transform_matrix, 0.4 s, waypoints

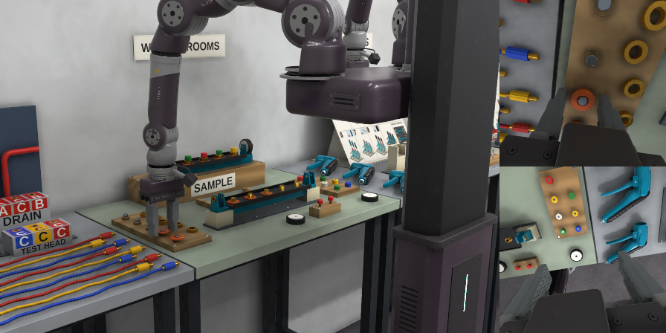R 377 -356 1076, 0 0 -100, 0 -100 0, 94. L 388 333 834, 1 0 -100, 0 -100 0, 44. Base. Camera -739 1107 1298, 71 -66 -23, -68 -73 0
right matrix: 1.000 0.000 -0.002 0.377 0.000 -1.000 0.000 -0.356 -0.002 0.000 -1.000 1.076; gripper: 0.094
left matrix: 1.000 0.001 0.007 0.388 0.001 -1.000 0.005 0.333 0.007 -0.005 -1.000 0.834; gripper: 0.044
base: 0.000 0.000 0.000

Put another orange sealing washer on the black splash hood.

left matrix: 1.000 0.001 0.005 0.388 0.001 -1.000 0.005 0.332 0.005 -0.005 -1.000 0.833; gripper: 0.000
